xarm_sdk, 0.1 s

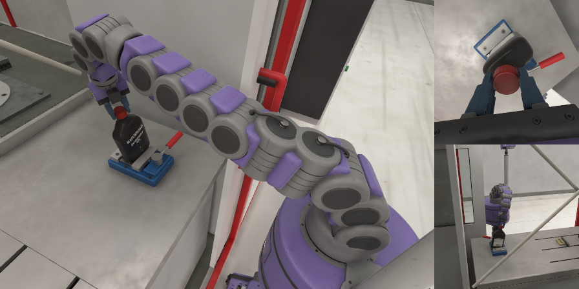R 734 -83 1175, 1 -21 -98, -49 -85 18, 38. Base. Camera 214 417 1697, 24 -68 -69, -91 -41 9
arm.set_servo_cartesian([734.5, -83.0, 1174.7, 169.6, -6.6, -28.8])
arm.set_gripper_position(347)
base.move(0.0, 0.0, 0.0)

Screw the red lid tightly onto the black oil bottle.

arm.set_servo_cartesian([733.9, -82.4, 1173.7, 169.6, -5.9, -28.6])
arm.set_gripper_position(2)
